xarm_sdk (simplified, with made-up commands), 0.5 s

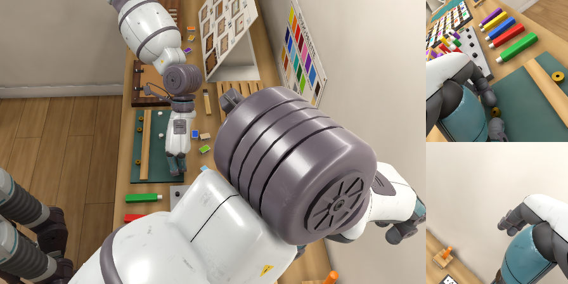R 517 -571 541, 0 0 -100, 100 0 0, 119, tips 21 -14 152, 30 130 154, 6 130 155. L 472 -15 6, -1 -2 -100, 29 96 -2, 11, tips 24 -36 133, 26 -80 134, 9 -54 93. Base. Camera 285 -734 988, 25 60 -76, 94 -34 4
right.set_servo_cartesian([517.3, -570.5, 540.8, -180.0, 0.0, 90.0])
right.set_gripper_position(850)
right.move_thumb(21.3, -13.6, 151.9)
right.move_index(30.0, 129.6, 153.6)
right.move_middle(5.7, 130.3, 154.5)
left.set_servo_cartesian([471.9, -15.3, 6.2, -179.0, 0.0, 163.2])
left.set_gripper_position(77)
left.move_thumb(23.9, -35.9, 132.8)
left.move_index(26.2, -80.1, 134.4)
left.move_middle(8.9, -54.1, 93.0)
base.move(0.0, 0.0, 0.0)

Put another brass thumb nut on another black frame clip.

right.set_servo_cartesian([517.7, -570.5, 540.8, -179.9, 0.1, 90.0])
left.set_servo_cartesian([472.0, -13.8, 5.2, -179.1, 0.0, 163.1])
left.set_gripper_position(47)
left.move_thumb(23.9, -38.4, 132.7)
left.move_index(26.2, -78.1, 134.4)
left.move_middle(8.9, -53.1, 89.0)
base.move(-0.1, 0.2, 0.0)
